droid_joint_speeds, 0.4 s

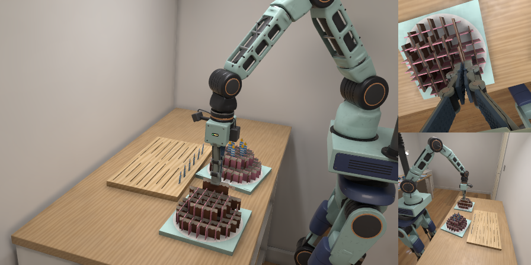R joints -31 34 11 105 -10 42 51, 410 304 130, 1 -1 -100, -8 -100 1, 1. Torso joints 433. Base. Camera 212 1281 669, 24 -90 -37, -96 -28 6

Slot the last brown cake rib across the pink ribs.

[-0.01, 0.05, -0.01, 0.01, -0.01, -0.05, 0.01, 1.00, 0.000, 0.000, 0.000, 0.000]
